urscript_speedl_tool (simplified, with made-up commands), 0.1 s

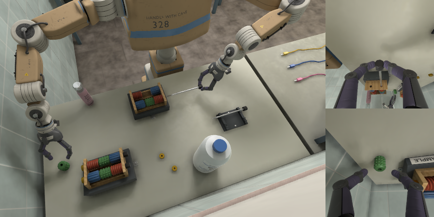R -446 806 170, 4 84 -54, 100 0 7, 56, tips 0 -37 146, 0 36 147. L 199 804 529, -44 89 -15, 31 0 -95, 15, tips 0 15 145, 0 -16 146. Base. Camera 882, 0 90 45, 100 0 0

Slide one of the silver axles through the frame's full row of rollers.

right: speedl(in_tool([0.000, 0.000, 0.000, 0.00, 0.00, 0.00]), a=5)
right: rq_move(140)
right: set_thumb([0.000, 0.000, 0.000])
right: set_index([0.000, 0.000, 0.000])
left: speedl(in_tool([-0.010, -0.001, 0.005, 0.00, 0.00, 0.00]), a=5)
left: rq_move(254)
left: set_thumb([0.000, 0.000, 0.000])
left: set_index([0.000, 0.000, 0.000])
set_base([0.000, 0.000, 0.00])
